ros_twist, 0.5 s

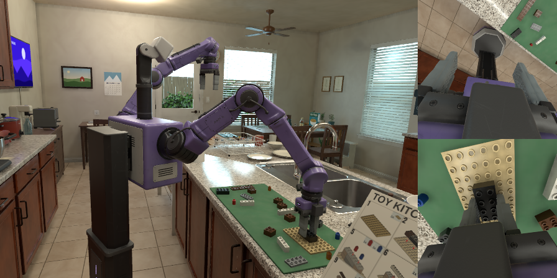R 354 -596 40, 0 0 -100, -92 39 0, 30. L 480 95 526, 0 0 -100, 0 -100 0, 94. Base. Camera -520 -1046 523, 65 74 -18, 75 -66 3

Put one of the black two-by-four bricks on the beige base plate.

right_twist: {linear: {x: 0.000, y: 0.000, z: -0.023}, angular: {x: 0.00, y: 0.00, z: 0.00}}
right_gripper: {position: 0.000}
left_twist: {linear: {x: 0.000, y: 0.000, z: 0.000}, angular: {x: 0.00, y: 0.00, z: 0.00}}
left_gripper: {position: 0.094}
cmd_vel: {linear: {x: 0.000, y: 0.000}, angular: {z: 0.000}}
